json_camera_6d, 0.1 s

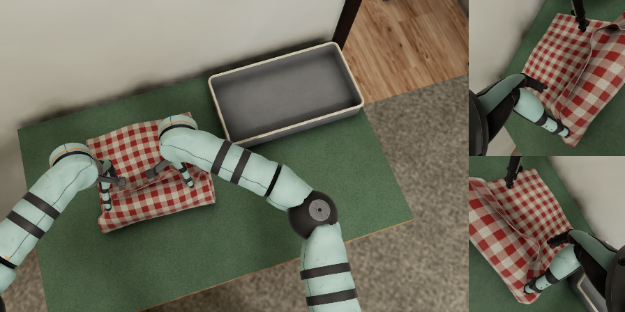R -118 33 1008, 20 68 71, -39 -61 69, 81, tips 13 -10 103, 18 89 104, 3 89 106. L -285 79 994, 5 72 70, 9 69 -72, 81, tips 13 9 103, 18 -86 105, 3 -89 105. Camera 1041, -1 -33 -94
{"right": {"position": [-0.118, 0.033, 1.008], "rotation": [-0.899, 0.415, -0.137, -0.387, -0.609, 0.692], "gripper": 0.081, "thumb": [0.013, -0.010, 0.103], "index": [0.018, 0.089, 0.104], "middle": [0.003, 0.089, 0.106]}, "left": {"position": [-0.285, 0.079, 0.994], "rotation": [0.994, -0.101, 0.029, 0.091, 0.691, -0.717], "gripper": 0.081, "thumb": [0.013, 0.009, 0.103], "index": [0.018, -0.086, 0.105], "middle": [0.003, -0.089, 0.105]}}

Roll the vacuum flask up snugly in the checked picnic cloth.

{"right": {"position": [-0.118, 0.033, 1.000], "rotation": [-0.902, 0.410, -0.136, -0.396, -0.657, 0.641], "gripper": 0.081, "thumb": [0.013, -0.010, 0.103], "index": [0.018, 0.088, 0.105], "middle": [0.004, 0.089, 0.106]}, "left": {"position": [-0.284, 0.078, 0.987], "rotation": [0.994, -0.107, 0.028, 0.098, 0.740, -0.665], "gripper": 0.081, "thumb": [0.013, 0.010, 0.103], "index": [0.018, -0.089, 0.104], "middle": [0.003, -0.090, 0.106]}}
